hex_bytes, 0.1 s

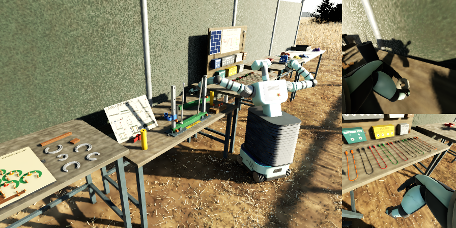R 1223 622 2387, -59 78 -19, 12 32 94, 30, tips 13 10 105, 13 69 106, 5 36 62. L 229 814 2391, -15 84 52, 96 -1 29, 17, tips 13 -19 104, 13 -59 105, 5 -37 55. Base. Camera 883, -1 41 91, 100 2 0

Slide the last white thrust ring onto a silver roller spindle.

800800800800800800A18800800800800800800800800800800800800800800800FBA800800800800800800800800800800800800
